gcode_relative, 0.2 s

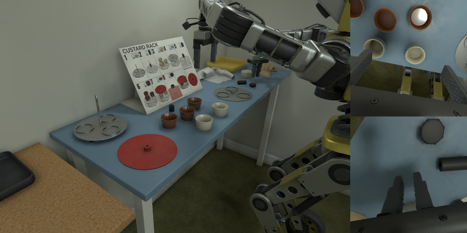R 427 -328 50, 1 2 -100, 57 82 2, 17. L 457 196 228, 0 0 -100, 0 -100 0, 110. Base. Camera -14 990 463, 55 -70 -46, -79 -62 0

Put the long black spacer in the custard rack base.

T1 G91 G1 X3.0 Y4.2 Z11.8 A1.5 B-1.1 C-7.2 S28.0
